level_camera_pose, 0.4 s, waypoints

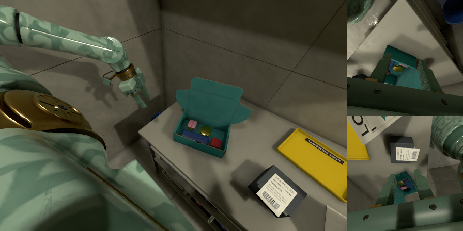R 449 259 12, -29 93 23, -61 0 -79, 35. L -120 394 414, 35 93 -6, 13 1 99, 52. Base. Head 45 50. Camera 585, 0 77 64, 100 0 0
R612565253471593523439500421035 L470598354535593494513501599052 B500500500 E500500

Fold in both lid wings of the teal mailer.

R612565253471593523439501421035 L470598353535594494513501599052 B480574592 E499500
